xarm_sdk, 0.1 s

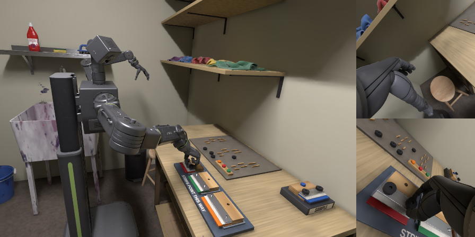R 437 -358 56, 1 0 -100, 99 -17 1, 16, tips 12 19 105, 14 58 106, 6 37 59, -8 34 53, -18 33 47. L 379 449 372, 0 0 -100, -100 0 0, 81, tips 13 10 103, 18 -89 104, 3 -90 105, -11 -90 102, -24 -88 86. Base. Camera 27 -1065 559, 39 87 -31, 92 -40 6
right.set_servo_cartesian([437.4, -357.8, 56.1, 179.5, 0.1, 80.2])
right.set_gripper_position(172)
right.move_thumb(11.5, 18.5, 104.6)
right.move_index(13.7, 57.8, 106.0)
right.move_middle(5.7, 37.0, 58.7)
right.move_ring(-7.8, 33.9, 53.0)
right.move_little(-18.1, 33.3, 47.2)
left.set_servo_cartesian([378.6, 448.5, 372.3, 179.9, -0.1, -90.0])
left.set_gripper_position(850)
left.move_thumb(12.6, 10.4, 103.3)
left.move_index(17.7, -89.1, 104.2)
left.move_middle(3.4, -89.6, 105.2)
left.move_ring(-10.5, -90.1, 102.1)
left.move_little(-23.6, -87.9, 85.7)
base.move(0.0, 0.0, 0.0)

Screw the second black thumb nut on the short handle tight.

right.set_servo_cartesian([437.5, -358.1, 56.1, 179.5, 0.1, 80.1])
right.set_gripper_position(123)
right.move_thumb(-1.5, 22.5, 104.6)
right.move_index(25.7, 53.8, 106.0)
right.move_middle(5.7, 37.0, 58.8)
right.move_ring(-7.8, 33.9, 53.2)
right.move_little(-17.9, 33.3, 47.2)
left.set_servo_cartesian([378.5, 448.4, 372.3, 179.9, -0.1, -90.0])
